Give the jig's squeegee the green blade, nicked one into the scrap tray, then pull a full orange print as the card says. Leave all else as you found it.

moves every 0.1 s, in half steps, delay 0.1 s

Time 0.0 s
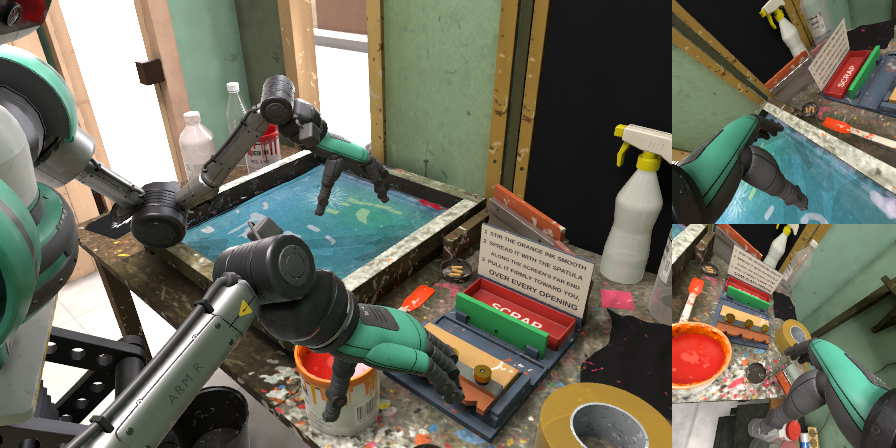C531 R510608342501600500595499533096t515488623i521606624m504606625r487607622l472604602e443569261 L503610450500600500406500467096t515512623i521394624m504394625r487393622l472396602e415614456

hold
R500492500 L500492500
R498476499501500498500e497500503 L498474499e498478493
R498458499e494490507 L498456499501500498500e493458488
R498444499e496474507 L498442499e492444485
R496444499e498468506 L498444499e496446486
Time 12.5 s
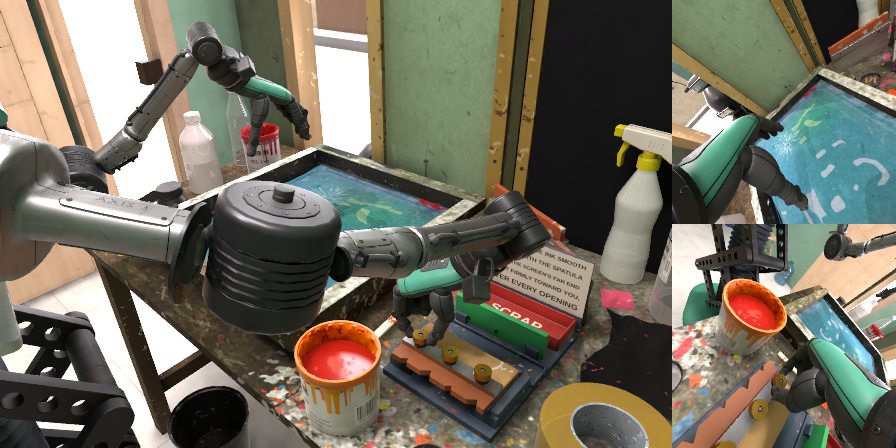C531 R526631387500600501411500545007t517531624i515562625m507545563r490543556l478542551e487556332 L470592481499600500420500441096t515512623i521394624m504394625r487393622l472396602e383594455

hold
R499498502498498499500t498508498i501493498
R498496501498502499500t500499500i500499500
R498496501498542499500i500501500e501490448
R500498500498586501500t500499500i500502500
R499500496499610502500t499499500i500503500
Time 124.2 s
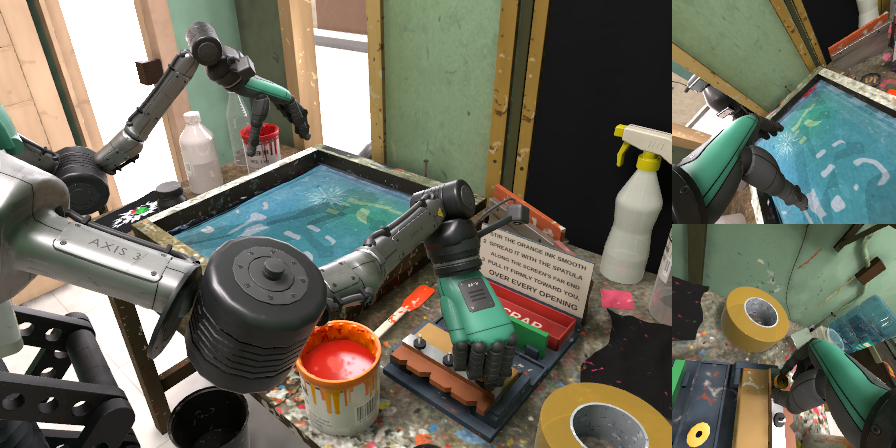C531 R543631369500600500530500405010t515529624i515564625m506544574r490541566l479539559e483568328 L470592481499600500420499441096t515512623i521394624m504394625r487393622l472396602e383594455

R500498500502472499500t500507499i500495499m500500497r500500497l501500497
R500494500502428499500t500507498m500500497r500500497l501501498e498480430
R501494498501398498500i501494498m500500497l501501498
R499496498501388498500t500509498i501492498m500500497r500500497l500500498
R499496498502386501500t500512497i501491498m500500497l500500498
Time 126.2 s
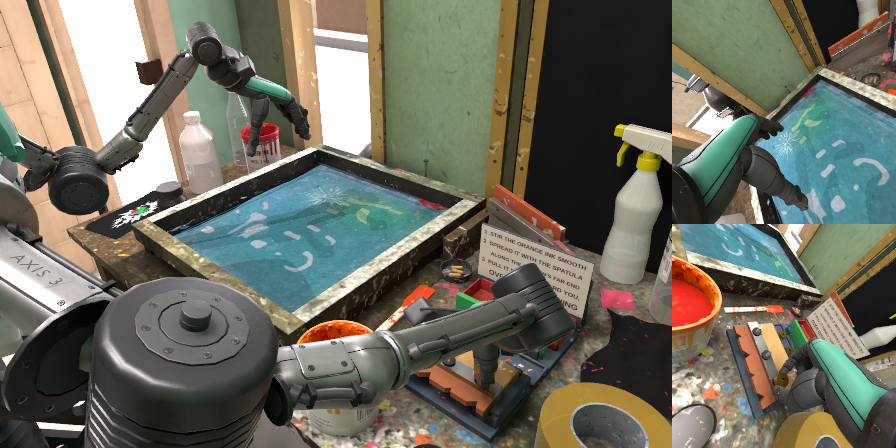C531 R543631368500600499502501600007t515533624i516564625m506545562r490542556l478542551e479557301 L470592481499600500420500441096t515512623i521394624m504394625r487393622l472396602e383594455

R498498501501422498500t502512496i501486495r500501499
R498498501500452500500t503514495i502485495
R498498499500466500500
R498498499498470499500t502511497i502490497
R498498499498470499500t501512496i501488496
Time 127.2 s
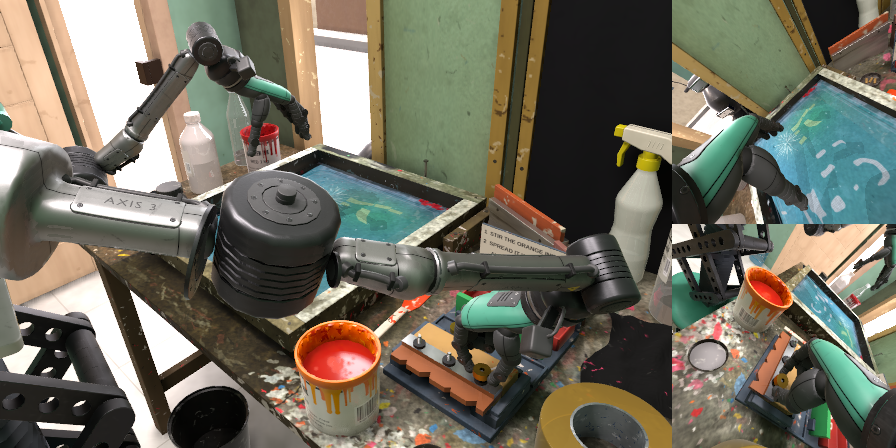C531 R543631368500600501425500566009t516531624i515564625m506545562r490543556l478542551e487558342 L470592481499600500420499441096t515512623i521394624m504394625r487393622l472396602e383594455

R498500499t501514496i502488496
Rt501516495i502487496
R498498499500500500500t501508498i501494498
Rt501500500i500501500
R502500501500506500500t501499500e503506470
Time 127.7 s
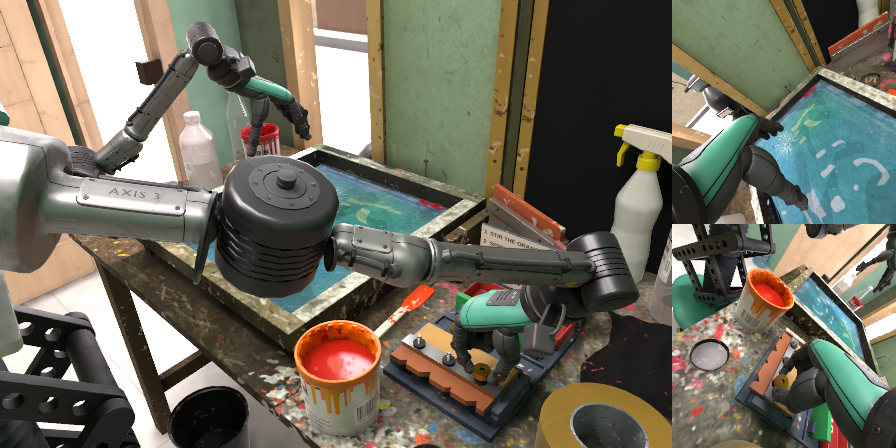C531 R542631368500600500424500565009t515530624i516563625m506545562r490543556l478542551e487557344 L470592481499600500420499441096t515512623i521394624m504394625r487393622l472396602e383594455

R502500501500518500500t501499500i500502500e503512426
R502500501500528500500t500498500i500502500
R504496501500532500500t500498500i500503500
R504498501500532500500t500496500i500503500m500499502r500499501l500499501
R505498504500530500500t499497500i499503501m500499506r500499502
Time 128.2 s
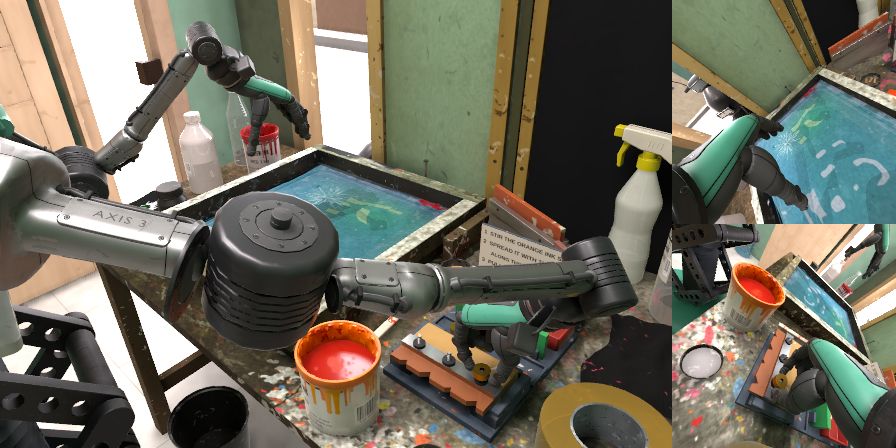C531 R543631369500600500436500577013t516527625i516566625m506545562r490543556l478542551e487559330 L470592481500600500420500441096t515512623i521394624m504394625r487393622l472396602e383594455

R503498503500530500500r500498506l501498505
R504498501500548500500i499502500m500500506r500499504l501499503
R501498496500578500500m500501504r500497504l501498504
R499496496499598502500m500501503r500498503l500499504
R497494497499602502500m500500502r500499503
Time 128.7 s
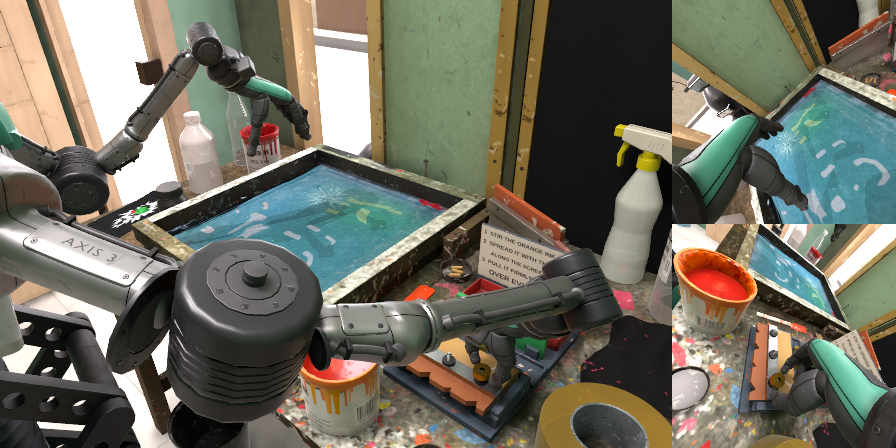C531 R544631369500600499473501596018t515524625i515570625m506544570r490540561l478539555e483560312 L470592481499600500420499441096t515512623i521394624m504394625r487393622l472396602e383594455

R496496499500596500500m500500502l500501503
R496498499500584500500r500500502
R498500499500574500500m500500502r500501502l501500501
R501500498500568500500
R501500498500566500500e496478486
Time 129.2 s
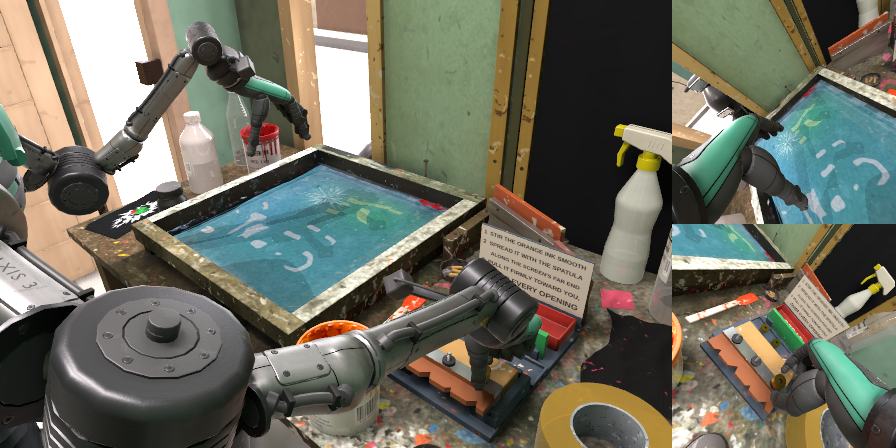C531 R543630369499600499551501586018t515524625i515570625m507544573r490539565l478539560e476553294 L470592481499600500420499441096t515512623i521394624m504394625r487393622l472396602e383594455

R501500498500566500500
R502500501500566500500
R500502500498570499500
R502502501498586499500
R501500502498604499500
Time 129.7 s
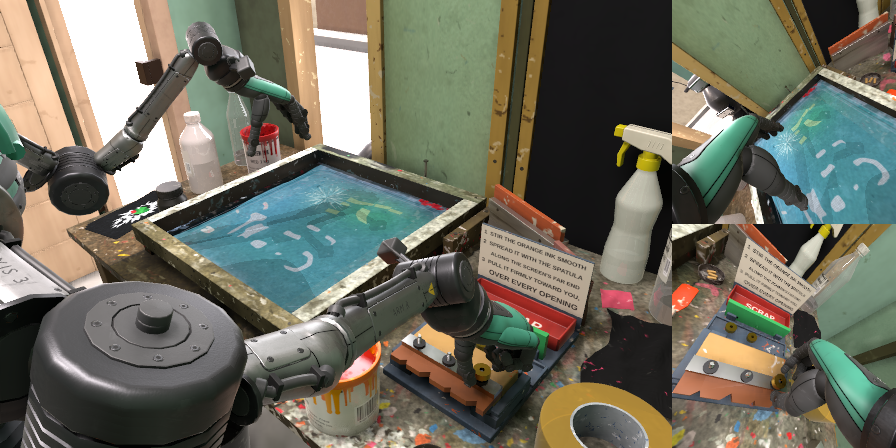C531 R543630369499600500590501543018t515524625i515570625m507544574r490540566l479539560e476552293 L470592481499600500420500441096t515512623i521394624m504394625r487393622l472396602e383594455

R500498500498614499500e526536562
R500494500498616499500
R501494498498616501500
R498498499497616503500
R498502499497616503500
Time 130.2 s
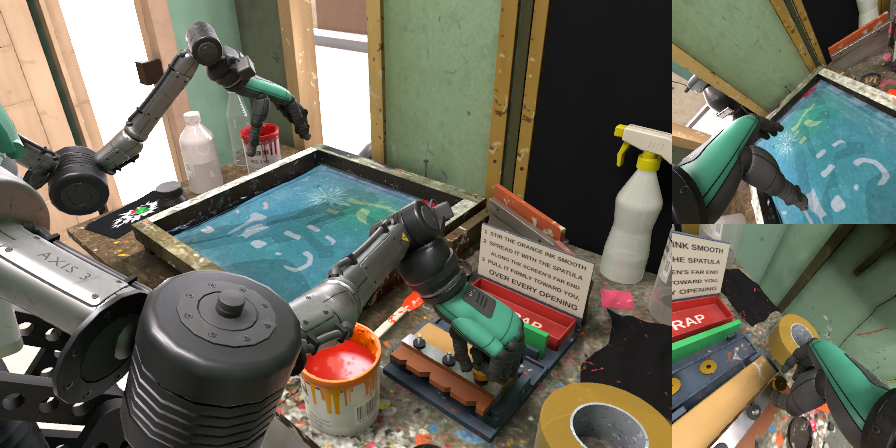C531 R544630369501600501586500449018t515524625i515570625m507544574r490540566l479539560e481561308 L470592481499600500420500441096t515512623i521394624m504394625r487393622l472396602e383594455

R498502501497608503500e513522604
R496502501497570503500
R496500501498528501500
hold
hold
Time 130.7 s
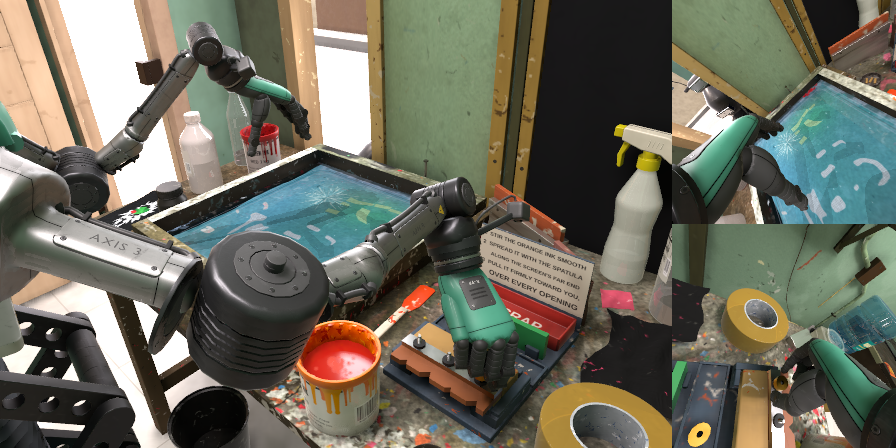C531 R543630369500600500530500405018t515524625i515570625m507544574r490540566l479539560e484566328 L470592481499600500420499441096t515512623i521394624m504394625r487393622l472396602e383594455

Rt500503500i500498500
Rt500505500i500495500
Rt500505500
Rt500505500i501495500
Rt500501500i500499500
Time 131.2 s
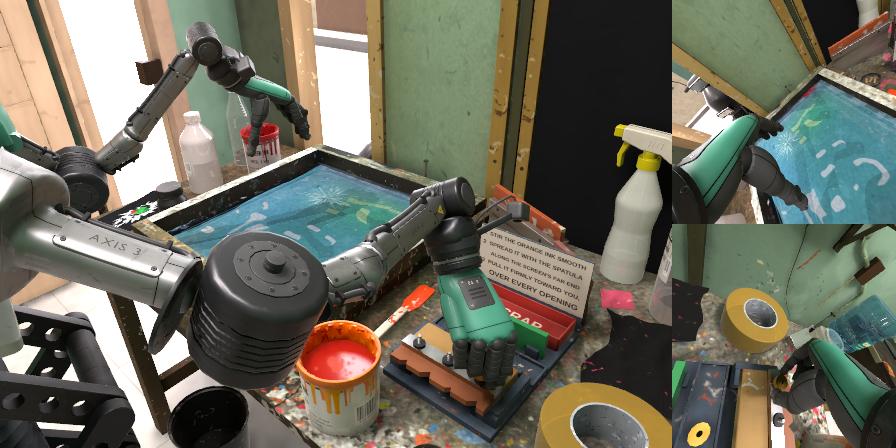C531 R543630369500600500530500405012t515528625i515566625m507544574r490540566l479539560e484566328 L470592481499600500420499441096t515512623i521394624m504394625r487393622l472396602e383594455

Rt500506498i501496499r500500499l500500499
Rt500511496i501491497m500500497r500500497l500500497
Rt501509497i501493498l501500497
R501498498500492500500t501509498i501492498m500500497r500500497
R501496498502452501500m500500497r500500497l501501497
R501496498502406499500t500510498m500500497
R499496498502382499500t500511497i501491497m500500497r500500497l500500498
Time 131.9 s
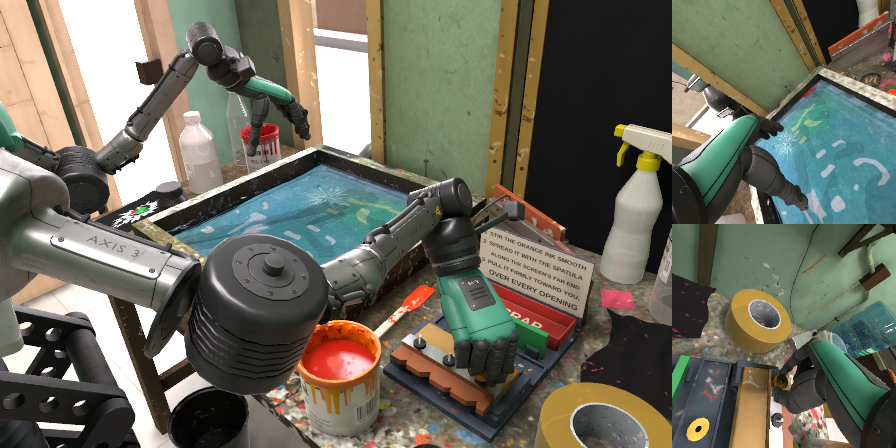C531 R543630369499600500543500410008t516530624i516563625m507544570r490540562l479539556e484566324 L470592481499600500420499441096t515512623i521394624m504394625r487393622l472396602e383594455

R498496499501378498500t499513496i501490497m500500497r500501497l500500498e481456394
R498496499501376498500t499514496i502489497m500500497l500500498
R498498499502378499500t499516495i502487496m500500497r500501498l500501498
R499498498504388501500m500500497r500501498
R499498498504398501500t500516495i502485495m500501498l500501499
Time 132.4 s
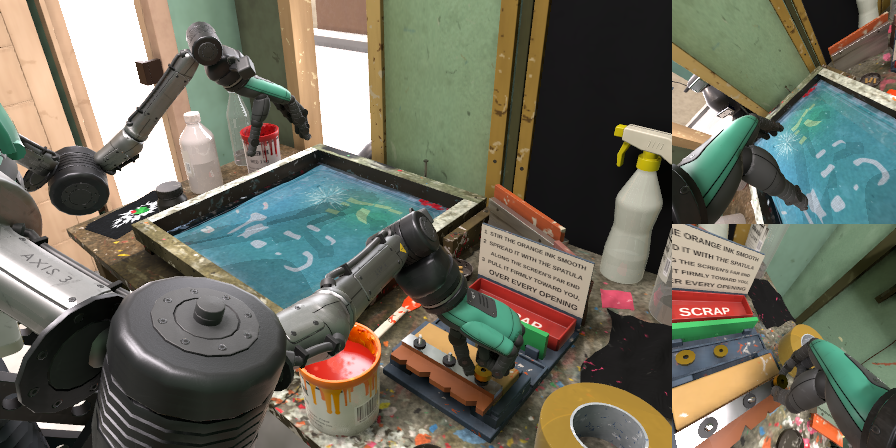C531 R543630369500600499600500495007t516531624i516562625m507544565r490541558l479540553e478556299 L470592481500600500420499441096t515512623i521394624m504394625r487393622l472396602e383594455

R499498498502408499500r499501499l500501499e488466469
R499498498502422499500
R501498498502432499500
R501500496502436501500r500501499
R501498496502436501500
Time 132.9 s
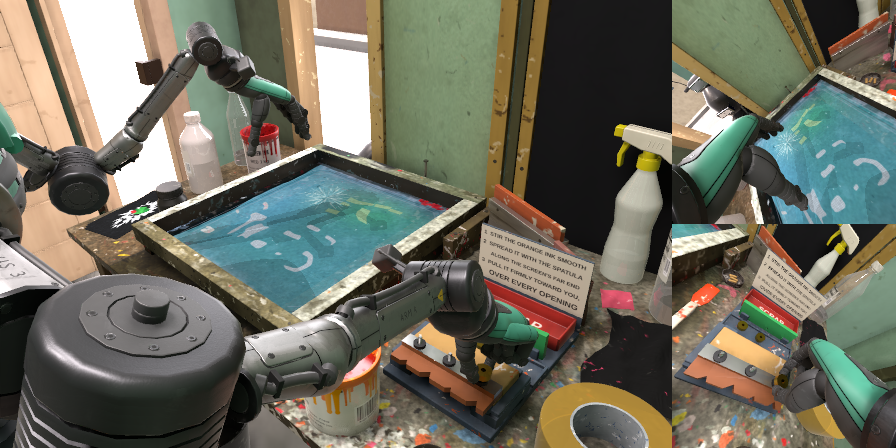C531 R543630369500600499574501567007t516532624i515563625m507545563r490542556l478541551e476549292 L470592481499600500420499441096t515512623i521394624m504394625r487393622l472396602e383594455

R501498498504434501500
R501498498504434499500
R500498500504436499500
R500498500502454499500
hold
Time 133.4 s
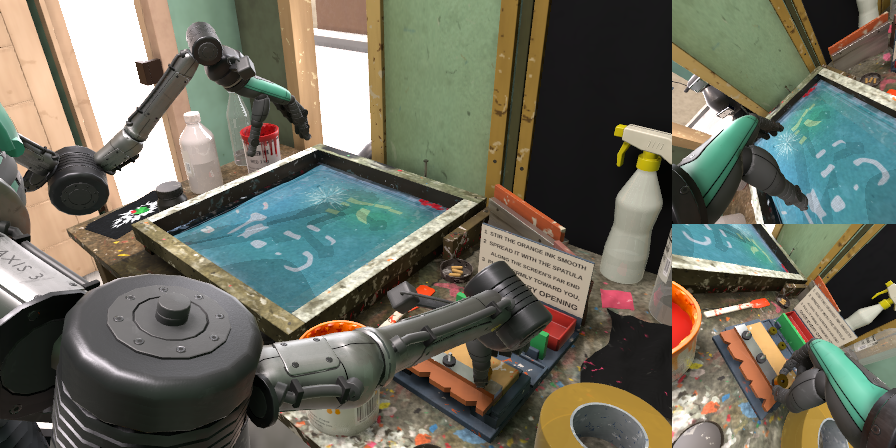C531 R543630368500600500526500597007t516532624i515563625m507545563r490542556l478542551e478553296 L470592481499600500420500441096t515512623i521394624m504394625r487393622l472396602e383594455

Rt499513496r500501500
Rt499507498i502490497m500500499
Rt498505499i501492498
R500496500t499505499m499500500
R500494500i501493498
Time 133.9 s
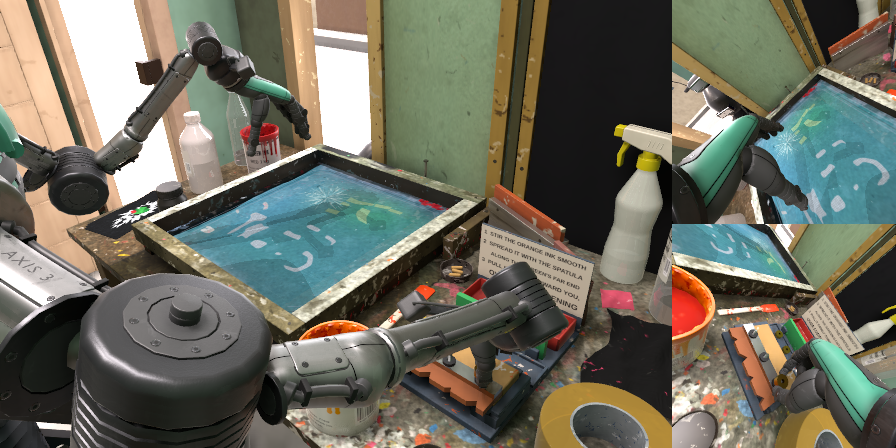C531 R543630368500600500517500598008t515531624i516563625m507545562r490543556l478542551e478554298 L470592481499600500420500441096t515512623i521394624m504394625r487393622l472396602e383594455

R500490500t500507498
R500486500
R500484500
R500484500
R500488500
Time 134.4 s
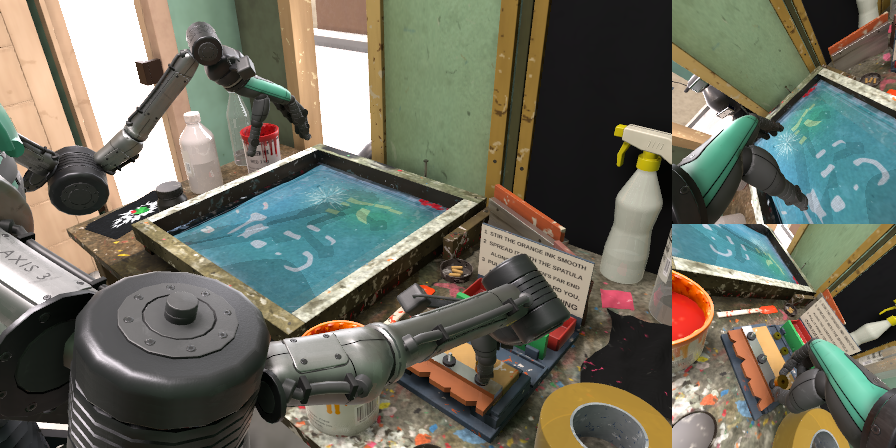C531 R543628368500600500517500598009t514531624i516563625m506545563r490543556l478542551e478553297 L470592481499600500420500441096t515512623i521394624m504394625r487393622l472396602e383594455

hold
hold
hold
hold
R505498506499530502500
R510496509498560501500
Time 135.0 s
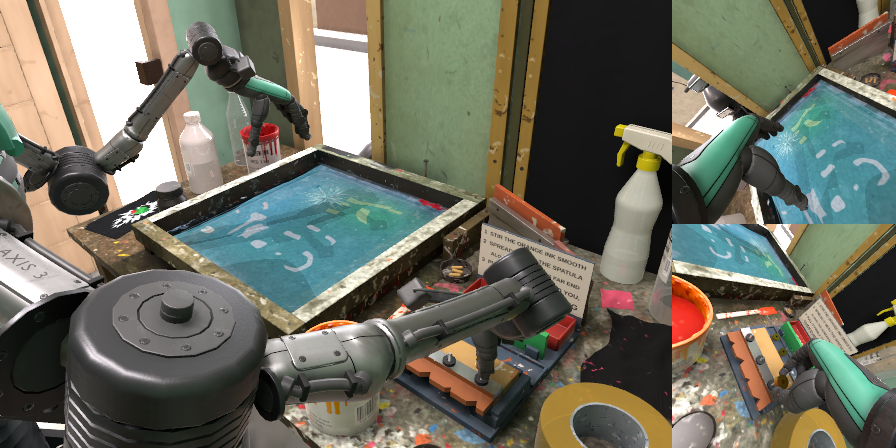C531 R543626368500600500519500598009t514531624i516563625m506545563r490543556l478542551e478552297 L470592481499600500420499441096t515512623i521394624m504394625r487393622l472396602e383594455

R514494515498574501500t502508498i501492498
R520494523498574499500t502510497i501491497
R528494533500574500500t502511497i502489497e508512517
R532496541500576500500t501513496i502487496e511538534
R542502550498590499500t501514496i502486495e513564560
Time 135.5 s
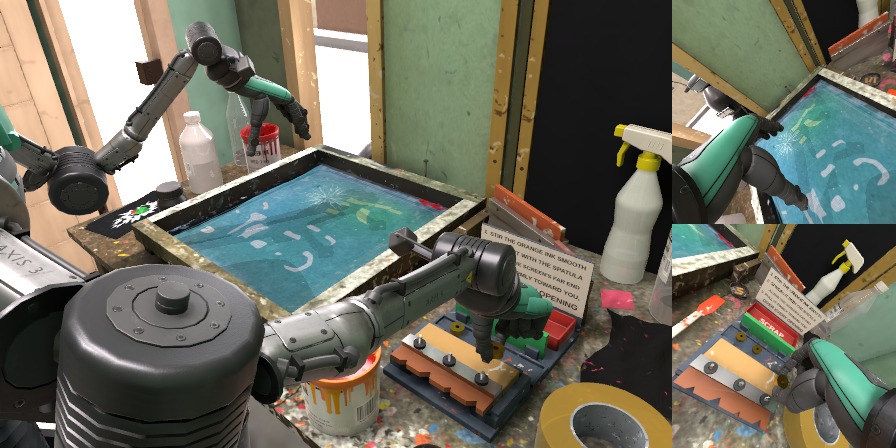C531 R548625374499600500574501567008t515531624i516563625m506545563r490543556l478542551e478551296 L470592481499600500420500441096t515512623i521394624m504394625r487393622l472396602e383594455

R549510554498604499500t501516495i502484494e520570594
R546524549498612499500i502484495
R536536540498612499500
R522550525498612499500
R511554514496604499500
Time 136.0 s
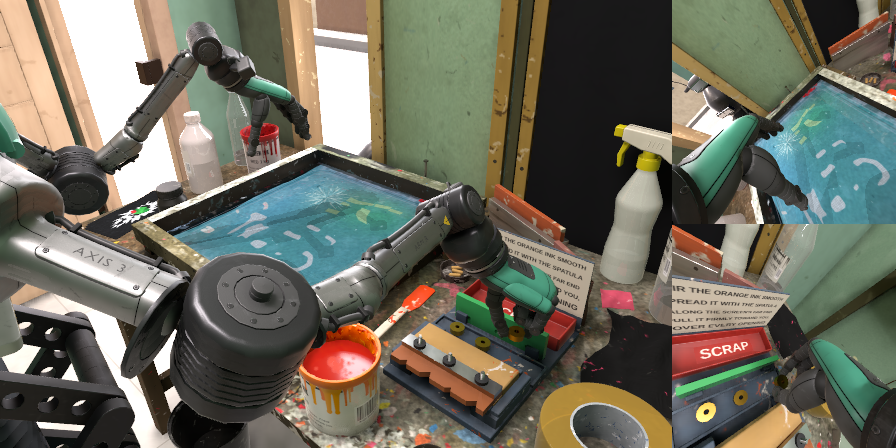C531 R559631386499600501598501481007t515531624i515562625m506545563r490543556l478542551e482566320 L470592481499600500420500441096t515512623i521394624m504394625r487393622l472396602e383594455

R502552507496574501500
R499542504498542501500
R498530499498520501500t501513496i502487495
R498518499t501511497i502489496
Rt500506498i501494498
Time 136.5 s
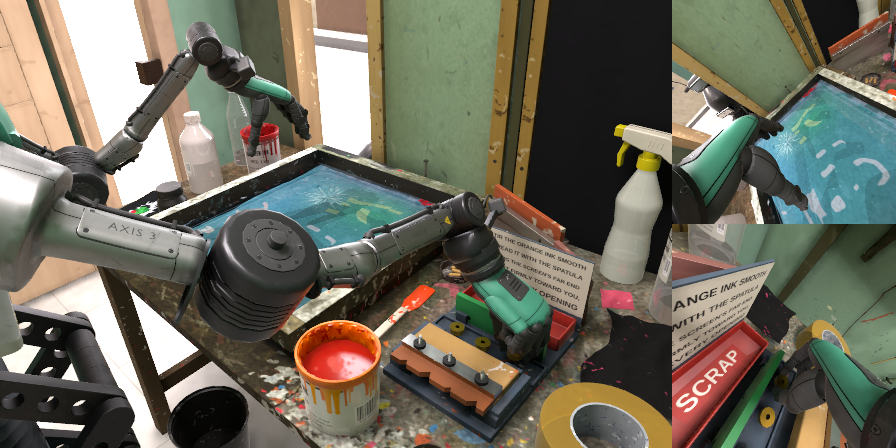C531 R560641388500600500578500438008t515531624i515562625m506545563r490543556l478542551e481571345 L470592481499600500420500441096t515512623i521394624m504394625r487393622l472396602e383594455

Rt500506499
R498500499
hold
hold
R498502499
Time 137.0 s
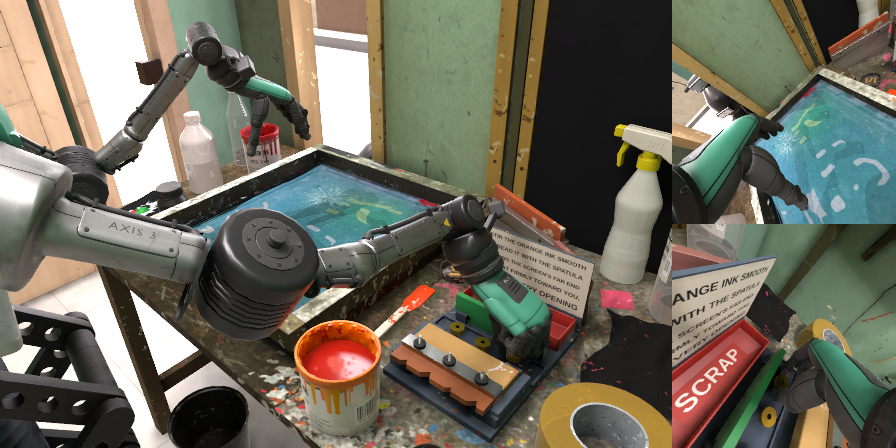C531 R560642388500600500578500438009t515530625i515563625m506545563r490543556l478542551e480571346 L470592481499600500420499441096t515512623i521394624m504394625r487393622l472396602e383594455

R498506499
R500506500
R500504500
R500500500
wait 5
Rr500500501
R500498500t500503499i500497499
Rt500499500i500501500r500500499
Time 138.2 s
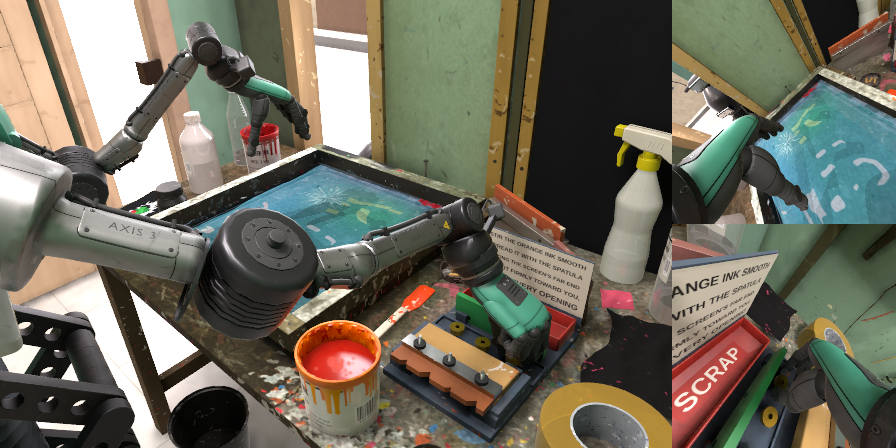C531 R560643388500600500578500438009t515530625i515563625m506545563r490543556l478542551e480571347 L470592481499600500420500441096t515512623i521394624m504394625r487393622l472396602e383594455

R500496500r500500499
R500494500t500498500i500502500
R501490498502500499500t500498500i500502500
R499482498t500497500i500503500
R497466497501492498500t500495500i500503500m500498503r500500503l500500502
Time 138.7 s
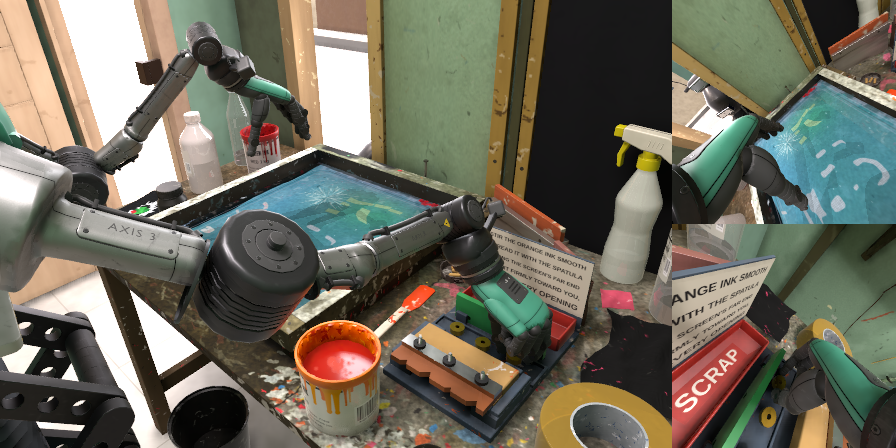C531 R560641387500600501578500438013t515528625i515566625m506545563r490543556l478541551e480571346 L470592481499600500420499441096t515512623i521394624m504394625r487393622l472396602e383594455

R495450494500480500500t500496500i500503500m500499506r500499504l500499503
R486442485500454500500t500498500m500500506r500496505l501498506
R473442477500428500500m500500503r500498505
R453448469501412498500m500498504r500500504l500500503e492468350
R433456466502406501500m500499504r500501503l500500502e481450346
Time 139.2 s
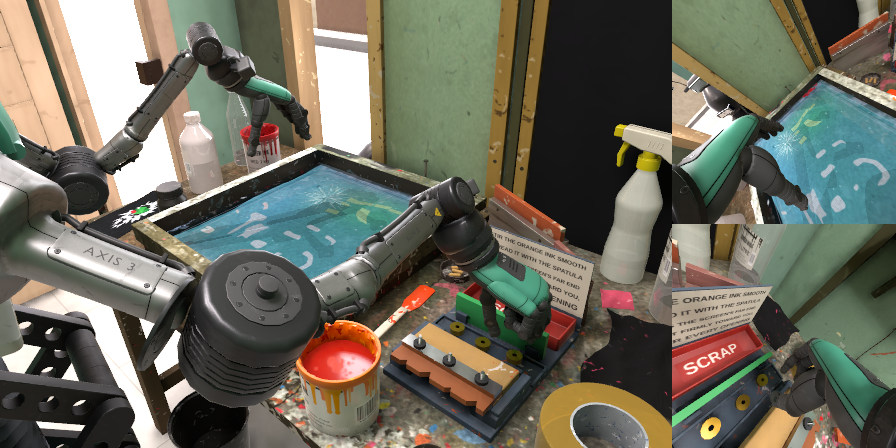C531 R556628384501600500596499472018t515524625i515569625m506544569r490540562l479539557e482569326 L470592481499600500420499441096t515512623i521394624m504394625r487393622l472396602e383594455

R418470465500402500500m500500505r500500502l500500502
R419482470500402500500m500500502r500500502
R434490476502404501500m500501502r500499501
R455494484501406502500
R478494491502434501500r500500501
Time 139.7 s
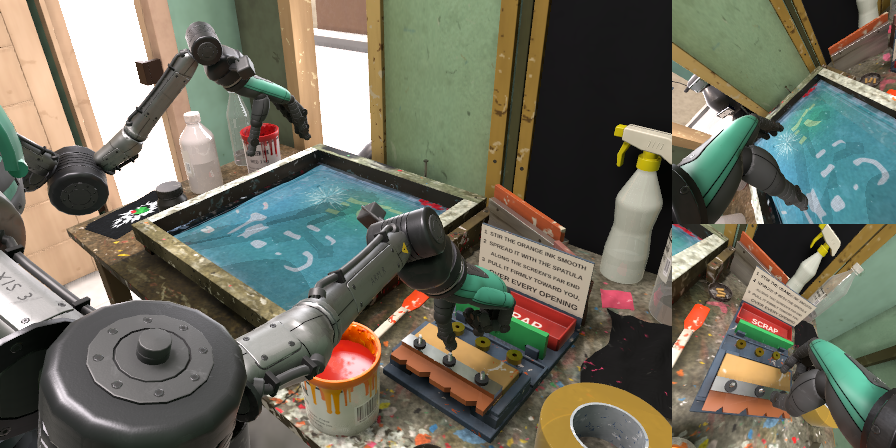C531 R538622377501600499584499555018t515524625i515570625m506543574r490540565l478540559e475555294 L470592481500600500420500441096t515512623i521394624m504394625r487393622l472396602e383594455

R495496496504470501500
hold
hold
R500500500
Rt500498500i499503501
Rt500489501i499513502
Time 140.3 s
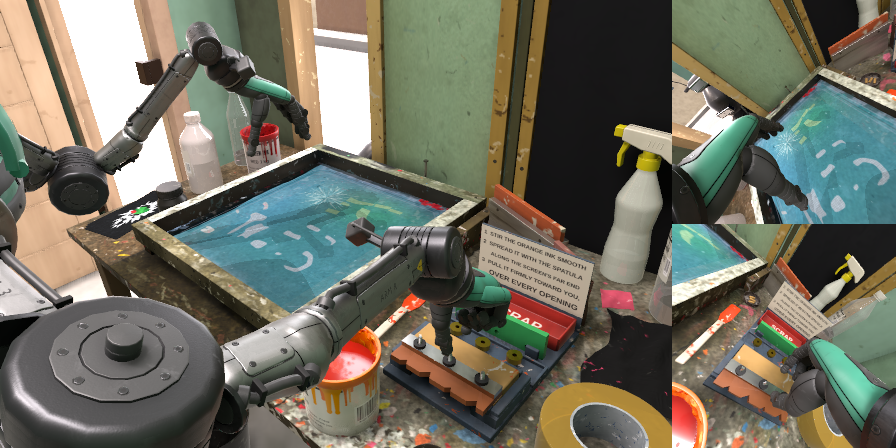C531 R536622376500600501570499571018t515524625i515570625m506543574r490541566l478540559e474552290 L470592481499600500420500441096t515512623i521394624m504394625r487393622l472396602e383594455

Rt500477501i499525501
Rt500470499i500530498
Rt501475497i501522496
hold
hold
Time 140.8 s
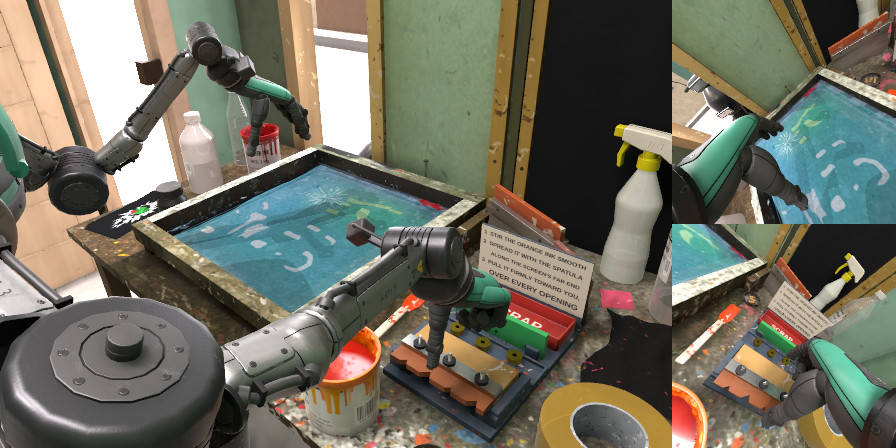C531 R536622376500600501570499571067t515491624i515603625m506544575r490541566l478540559e474552290 L470592481499600500420500441096t515512623i521394624m504394625r487393622l472396602e383594455

hold
hold
R500502500t500510501i500496500
R500504500t500515501i500490500
R500508500t500515498i500491500
R500512500501500498500t500512492i500494498
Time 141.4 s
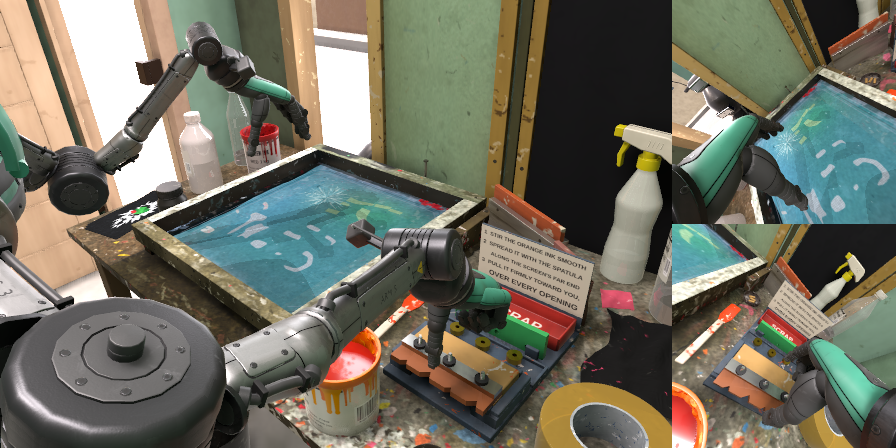C531 R536623376500600501570499571054t516500624i515593627m506544575r490541566l478540559e474552290 L470592481499600500420500441096t515512623i521394624m504394625r487393622l472396602e383594455

R498516499t500513484i500493490
R498516499t500510486i500489483
R500516500501500498500t500511490i500490484
R499516502502500499500t501510496i501490491
R499516502t500503499i500499497
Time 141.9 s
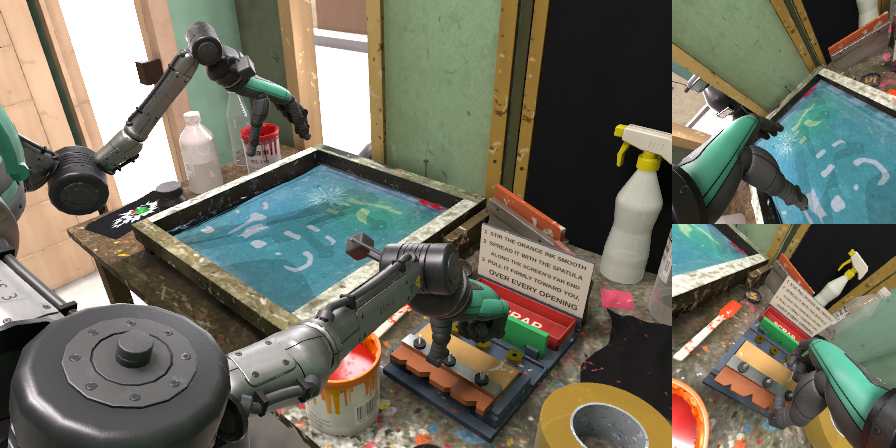C531 R536627376502600501570498571027t516519607i516578609m506544575r490541566l478540559e474554291 L470592481499600500420500441096t515512623i521394624m504394625r487393622l472396602e383594455

R498514499t500502499i501496499m500500498r500500499l501500499
R500510500501500498500t500501500i500496500m500500499r500499500l501499500
R500506500
Rt500501500m500500501
Ri500497500
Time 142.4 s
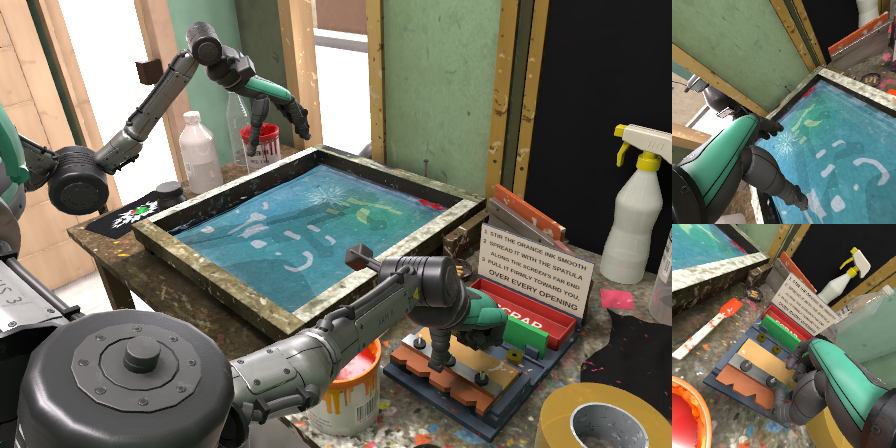C531 R536630376502600502570497571020t517523606i517571607m506544573r490540566l479539559e474555291 L470592481499600500420500441096t515512623i521394624m504394625r487393622l472396602e383594455

Rt500504499i501494498m500500498r500501498l500501498
Rt500499500i500499500m500500501r500501500l500501500
Rt501500501i500502501m500500501l500500501
Rt500499501
hold
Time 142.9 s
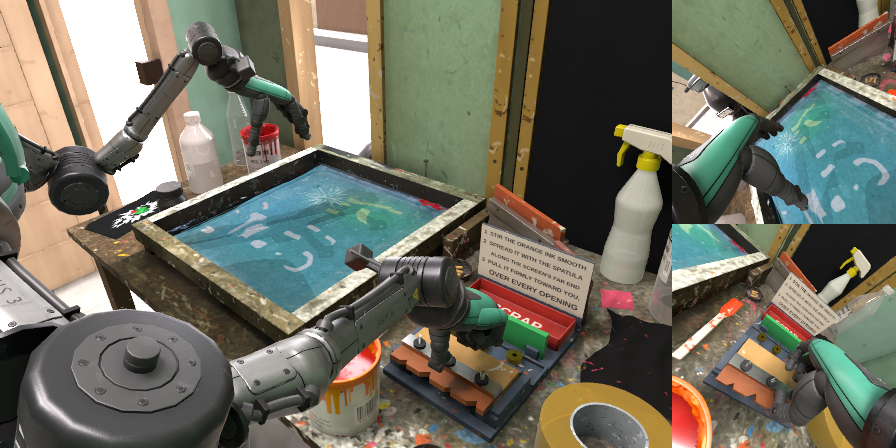C531 R536630376502600502570497571018t517524607i517569608m506544574r490540566l479539559e474555291 L470592481499600500420500441096t515512623i521394624m504394625r487393622l472396602e383594455

hold
R498508499
R498518499
R498530501
R497534503
R498528501
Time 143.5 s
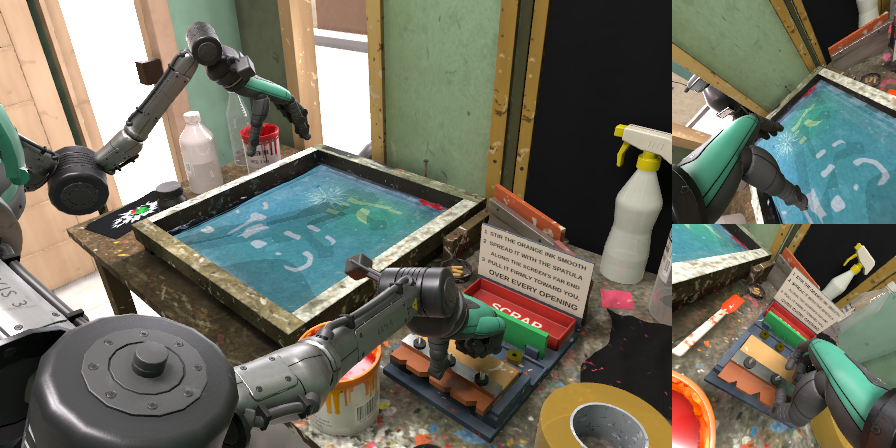C531 R535634376502600502570497571018t517524607i517570608m506544574r490541566l479539560e474556292 L470592481499600500420500441096t515512623i521394624m504394625r487393622l472396602e383594455

R500516500
hold
hold
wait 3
R500502500
hold
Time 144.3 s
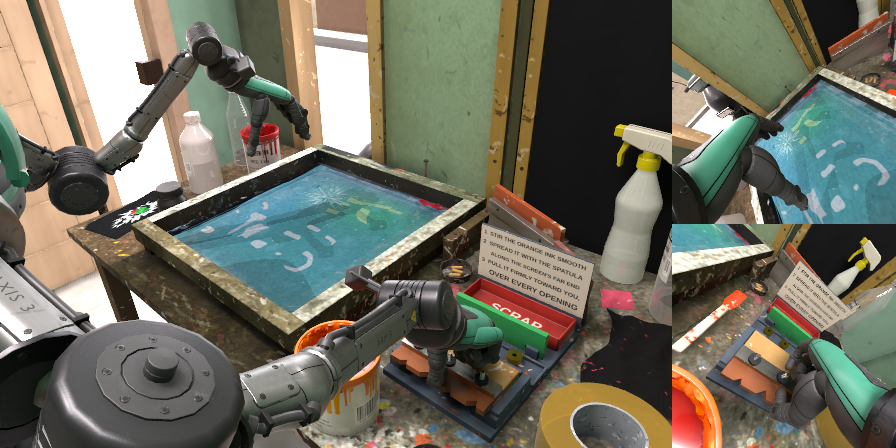C531 R535638376502600502570497571018t517524607i517570608m506544574r490541566l479539560e474558293 L470592481499600500420500441096t515512623i521394624m504394625r487393622l472396602e383594455

R500504500
R500504500
R498504499
R498504499
R500506500
R500500500t501500500
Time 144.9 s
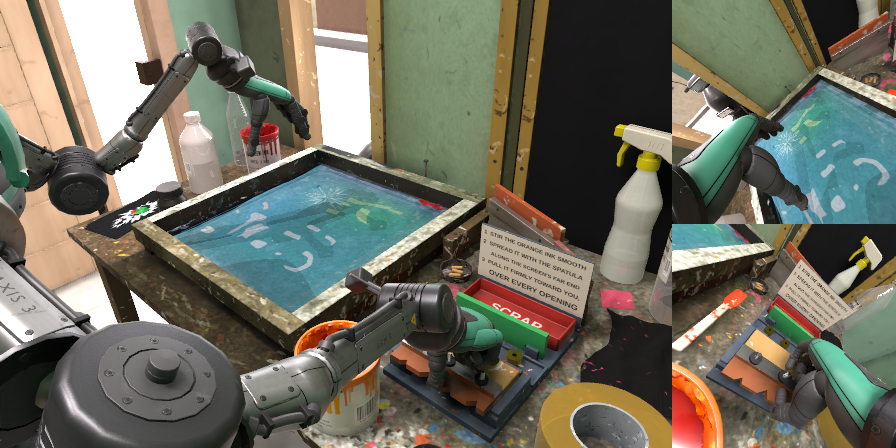C531 R535639376502600502570497571018t516524606i517570608m506544574r490541566l479539560e474559293 L470592481500600500420500441096t515512623i521394624m504394625r487393622l472396602e383594455

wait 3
Ri499500500
hold
Rt500502500i500498500
Rt500505500i500495500
hold
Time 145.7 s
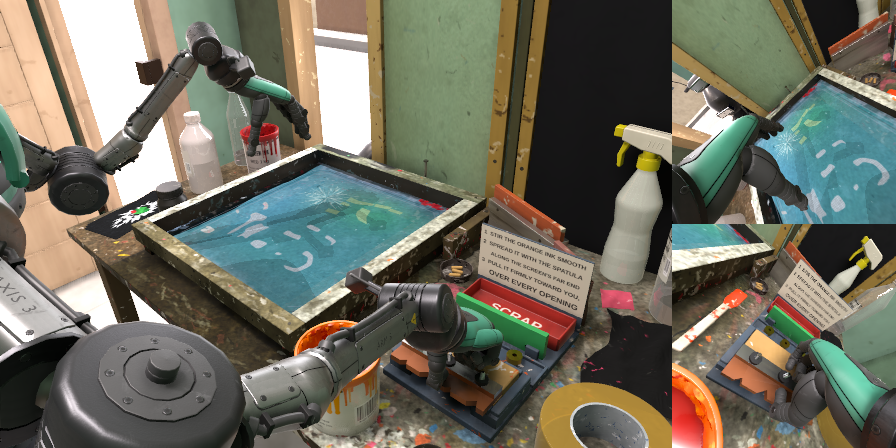C531 R535639376502600502570497571017t517524606i517570608m506544574r490541566l479539560e474559293 L470592481499600500420500441096t515512623i521394624m504394625r487393622l472396602e383594455

Ri500495500
Ri500495500
Rt500501500i500495500
Rt501502500i501495500
Rt501500500i500499500
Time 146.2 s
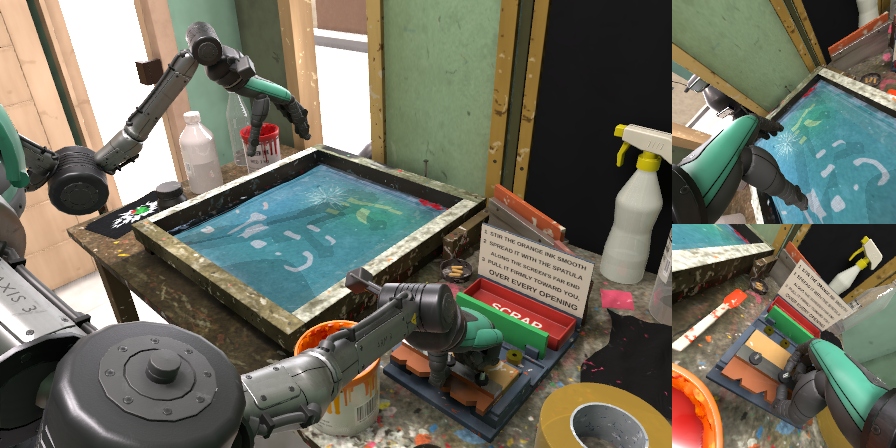C531 R535638377502600502570497571009t517529606i518563608m506544574r490541566l479539560e474559293 L470592481499600500420500441096t515512623i521394624m504394625r487393622l472396602e383594455

Rt500502499i500497499m500500499r500500499l500500499
R498502499t500504498i501495497m500500497r500500497l500500497
Rt500506497i501493496l501500497
Rm500500497r500500497
R500502500t500507498i501492497m500500497r500500497l501501497
